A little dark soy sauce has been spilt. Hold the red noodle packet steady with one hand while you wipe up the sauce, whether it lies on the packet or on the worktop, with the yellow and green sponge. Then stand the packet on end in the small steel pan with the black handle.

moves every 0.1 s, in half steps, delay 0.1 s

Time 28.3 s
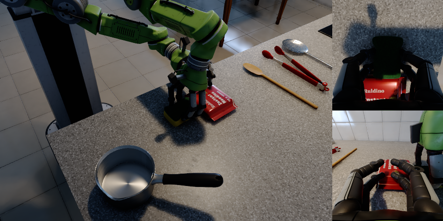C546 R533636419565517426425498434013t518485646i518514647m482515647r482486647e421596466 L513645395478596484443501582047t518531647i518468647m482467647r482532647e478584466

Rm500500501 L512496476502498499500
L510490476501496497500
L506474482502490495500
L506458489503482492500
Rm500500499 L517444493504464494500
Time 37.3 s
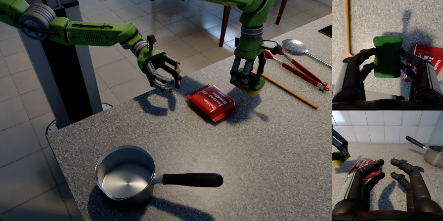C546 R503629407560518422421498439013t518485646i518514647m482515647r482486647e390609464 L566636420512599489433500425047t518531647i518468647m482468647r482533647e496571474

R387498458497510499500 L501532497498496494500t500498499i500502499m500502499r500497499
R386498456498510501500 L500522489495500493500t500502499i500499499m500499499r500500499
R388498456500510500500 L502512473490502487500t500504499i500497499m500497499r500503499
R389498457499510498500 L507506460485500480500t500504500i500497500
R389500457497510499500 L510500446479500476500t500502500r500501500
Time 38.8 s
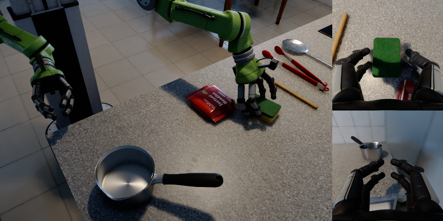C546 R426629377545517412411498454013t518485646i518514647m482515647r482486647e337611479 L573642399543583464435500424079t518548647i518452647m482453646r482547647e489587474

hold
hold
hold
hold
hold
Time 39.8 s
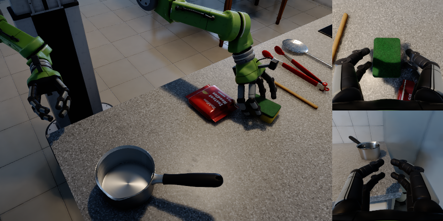C546 R425629376544518412411498455013t518485646i518514647m482515647r482486647e337611480 L573643399543583464435500424080t518548647i518452647m482452646r482548647e489588474

L498496501
L497490503
L495482504
L493468505500498500500
L492456506
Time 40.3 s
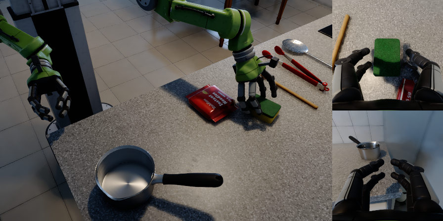C546 R425629376544518412411498455013t518485646i518514647m482515647r482486647e337611480 L573640399543583464435500424080t518548647i518452647m482452646r482548647e488588474

L490446506502502499500
L487442510505508496500t500502500i500498500m500497500r500503500
L483446511510520492500t500508500i500492500m500492500r500508500
L478456509514532486500t500513500i500487500m500486500r500513500
L474466511519544479500t500516500i500483500m500483500r500517500
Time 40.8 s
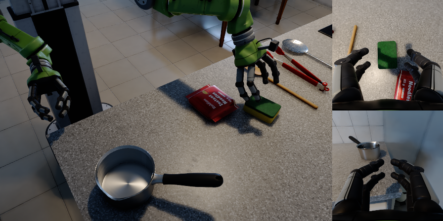C546 R425629376544518412411498455013t518485646i518514647m482515647r482486647e337611480 L570627401543582464429506430090t518553647i518447647m482447647r482553647e486587475

L470474510524554475500t500517500i500483500m500483500r500517500
L468480511528560473500t500510500
L466484512527562471500t500505500
L466486512526562470500
L466486512526562470500
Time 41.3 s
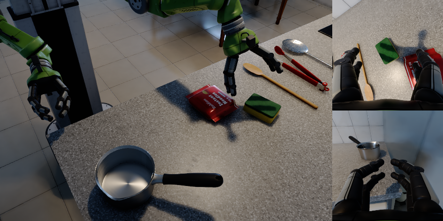C546 R425629376544518412411498455013t518485646i518514647m482515647r482486647e337611480 L562622404544580460410537476126t518572647i518428647m482428647r482572647e481593479

L468488511528560469500
L467490509528560469500
R499500503 L467492509527560467500
L468494511527560467500
L468498511527560467500
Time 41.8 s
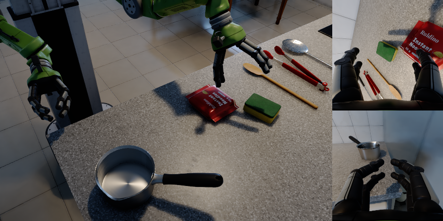C546 R425629377544518412411498455013t518485646i518514647m482515647r482486647e337611480 L554620406544578455427560533126t518572647i518428647m482428647r482572647e476599483

L468498511527560465500
L468502511527560465500
L466504512527558465500
Re502498499 L468508511528558462500e480532515
L468510511528558462500
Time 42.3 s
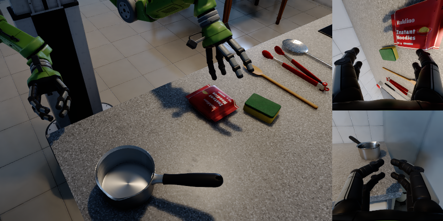C546 R425629377544518412411498455013t518485646i518514647m482515647r482486647e337611479 L546620409543576451476562575126t518572647i518428647m482428647r482572647e470606487

L468512511528558462500
R498498501 L468512511528556462500
L466518512527556461500
L466518512525556461500
L468518511527558461500
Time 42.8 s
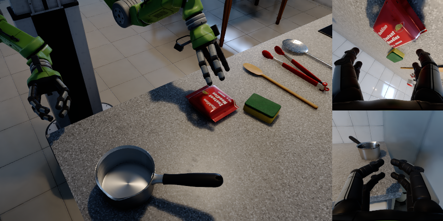C546 R425629377544518412411498455013t518485646i518514647m482515647r482486647e337610479 L538624411543573447537539584126t518572647i518428647m482428647r482572647e464613492

L470518510527556461500
L472518510524550464500
L476516510519542468500
L482510508514530477500
L487506505509520485500
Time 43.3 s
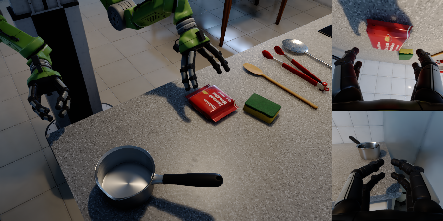C546 R425629377544518412411498455013t518485646i518514647m482515647r482486647e337610479 L531628414542571443577505564126t518572647i518428647m482428647r482572647e458619498

L493504503
L497502503501504497500
hold
hold
hold
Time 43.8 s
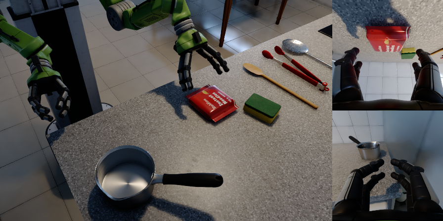C546 R425629377544518412411498455013t518485646i518514647m482515647r482486647e337610479 L530629414541571443581500558126t518572647i518428647m482428647r482572647e457620499

hold
L500498500
hold
L501498502
hold
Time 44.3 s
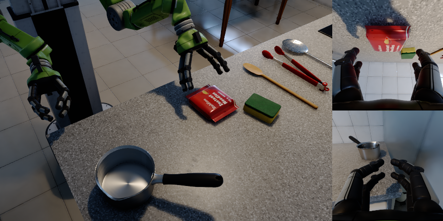C546 R425629377544518412411498455013t518485646i518514647m482515647r482486647e337610479 L530629414541571443581500558126t518572647i518428647m482428647r482572647e457620499

hold
hold
Re502494499 L499504498e493488505
L501512497e493490505
L502522495e494498502
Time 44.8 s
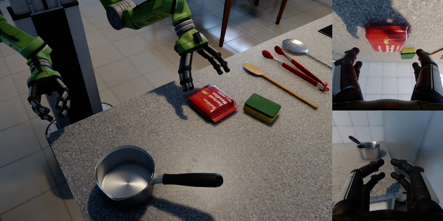C546 R425629377544517412411498455013t518485646i518514647m482515647r482486647e337610479 L531629414541571443581500558126t518572647i518428647m482428647r482572647e457620499

L503534492500498500500e497508499
Re500498500 L504536490e499510498
L504536490
L504534494
L501526497t500498500i500503500m500503500r500498500
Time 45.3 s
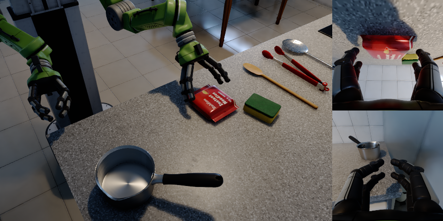C546 R425629377544518412411498455013t518485646i518514647m482515647r482486647e337610479 L532638411542571443581500559126t518572647i518428647m482428647r482572647e456621499

L500518500t500492500i500508500m500508500r500492500
L498510501t500489500i500511500m500511500r500489500
L498504501t500494500i500501500m500501500r500498500
L498502501t500496501i500508502m500508502r500493502
Lt500489502i500522503m500521503r500480503
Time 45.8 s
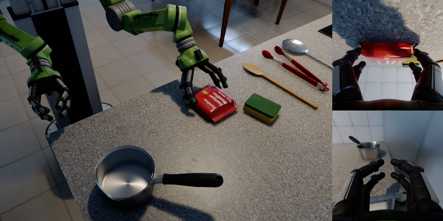C546 R425629377544518412411498455013t518485646i518514647m482515647r482486647e337609479 L532642411542571443581500559112t518563647i518435647m482436647r482564647e456621500

Lt500479503i500535502m500535502r500466502
Lt500479502m500528500r500472500
Lt500474500i500535499m500521497r500479497
Lt500469498i500540496m500512496r500484495
Li500541496m500509496r500493497
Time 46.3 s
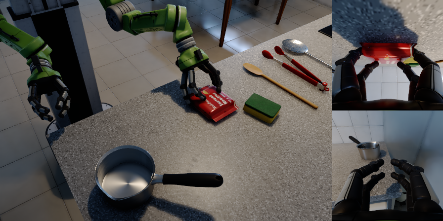C546 R425629377544518412411498455013t518485646i518514647m482515647r482486647e337610479 L533642411542571443581500559103t519559648i518440648m482473648r482530648e456621500

Lt500474499i500541496r500495498
hold
L498496501t500477499m500499500
L499490503
L499482503
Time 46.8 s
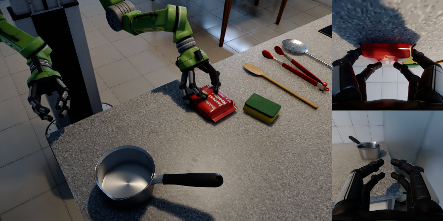C546 R425629377544518412411498455013t518485646i518514647m482515647r482486647e337610479 L532642411542571443581500559102t519558646i518439647m482479645r482522645e456621500

L498470501497496503500
L497462497494490507500
L494456492487480516500
L491456489482472525500
L486458482477462533500
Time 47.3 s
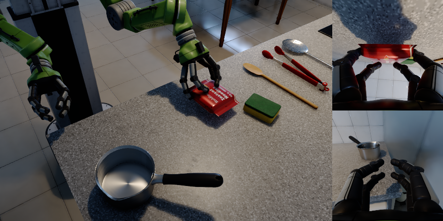C546 R425629377544518412411498455013t518485646i518514647m482515647r482486647e337610479 L532634410542571443574510566102t519558646i518440647m482478645r482522645e457619498

L482462477472454538500
L478464472469450541500
L473466466468450544500
L469468461468448544500t500474500i500540497r500501500
L465470458468448544500
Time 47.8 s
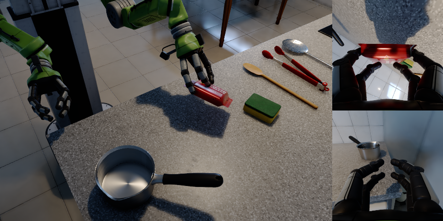C546 R425629377544518412411498455013t518485646i518514647m482515647r482486647e337610479 L527625402541571442532548582102t519558646i518440647m482478645r482522645e458615493

L460470456468448544500
L457470453468450544500
L455470449470450543500
L452472446470450543500
L448470442468448544500
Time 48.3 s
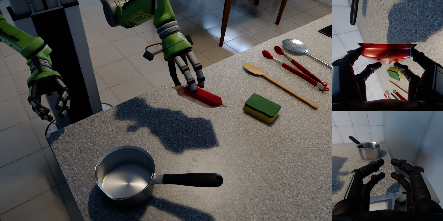C546 R425629377544518412411498455013t518485646i518514647m482515647r482486647e337610479 L517618390540571442473570567102t519558646i518440646m482478645r482523645e457610486

L444472439468448544500
L443470435468448544500
L440470434468450544500
L438468430468450544500
L436466429468450544500
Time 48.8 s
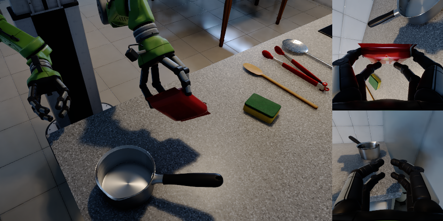C546 R424629376544518412411498455013t518485646i518514647m482515647r482486647e337610479 L502612373540570441426562524102t519558646i518440646m482478645r482523645e453603476

L434466426468448544500
L433468422471448545500
L431474418471450545500
L431480418470450543500
L436490425470454538500
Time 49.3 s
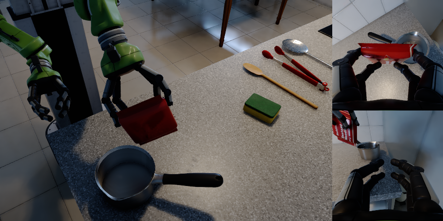C546 R424629376544518412411498455013t518485646i518514647m482515647r482486647e337610479 L486605352539571441408528473102t519558646i518440646m482478645r482523645e448590461

L445496436475462534500i501540497
L459502454482474525500i501540497
L475500471487482516500i501540497
L489500489i501540498
Li501540498
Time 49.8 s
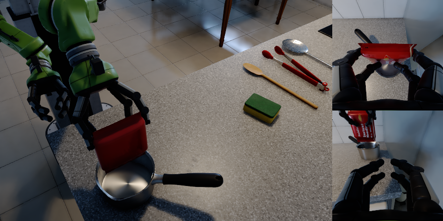C546 R424629376544518412411498455013t518485646i518514647m482515647r482486647e337609479 L474604339539570440416501446102t519558646i518440646m482478645r482523645e442580451

L500500504498500501500i501540498
Li501540498
Li502540498
Li502540498
Li502540498
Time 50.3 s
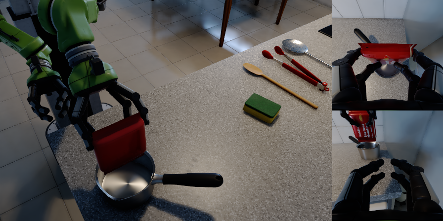C546 R424629376544518412411498455013t518485646i518514647m482515647r482486647e337609479 L474605339539570440416500446102t519558646i518440646m482478645r482523645e442580451

L502498504i502540498
L502498506t499474500i502540498
Li502540498
Li502540498
Li502540498
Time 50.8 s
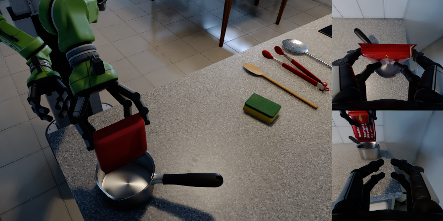C546 R424629376544518412411498455013t518485646i518514647m482515647r482486647e337609479 L475605339539570440416500446102t518558646i518440646m482478645r482523645e442581451

Li502540498
L501500502i502540498
L500506504i502540498r500499500
L500516504i502540498
L498528505i502540498
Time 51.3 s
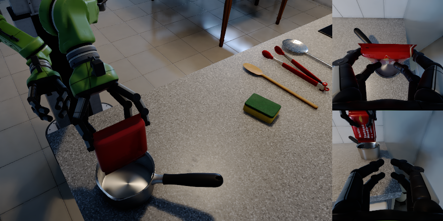C546 R424629376544518412411498455013t518485646i518514647m482515647r482486647e337609479 L475606339539570440416500446102t518558646i518439646m482478645r482523645e442581451

L498538505497498499500i502540498
L497544508i501540498
L493546509495500498500i501540498
L494544511494500496500i501540498
L495542513494500496500i501540498
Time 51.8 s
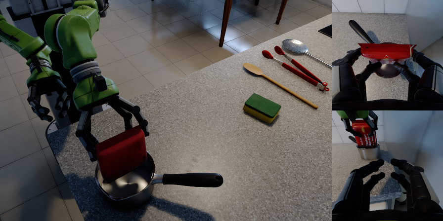C546 R424629376544518412411498455013t518485646i518514647m482515647r482486647e337609479 L474617340540568439416500445102t518558646i518440646m482478645r482522645e441587453

L496534510i501540498
L495528509497500497500
L496520506
L498516505
L500508504
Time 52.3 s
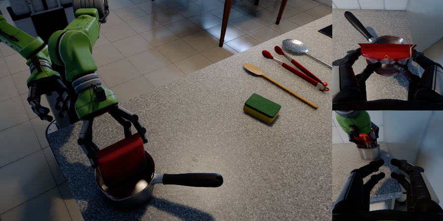C546 R424629376544518412411498455013t518485646i518514647m482515647r482486647e337609479 L472625341542565437416500445102t518558646i518440646m482478645r482522645e440594457

L502502504t500487501i501520501
Lt500501500i500500501
Li500499500m500499500r500501500
Lt500501500i500499500m500498500r500502500
Lt500501500m500497500r500503500
